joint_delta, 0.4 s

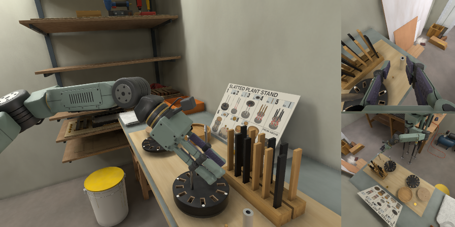R joints -75 108 79 108 62 45 9, 799 11 1031, 57 -51 -65, -67 -74 0, 40. Torso joints 612. Base. Camera 631 -311 1272, 24 92 -31, 96 -28 -9

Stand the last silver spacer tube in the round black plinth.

R537501596561639392362500 T499 B500500500
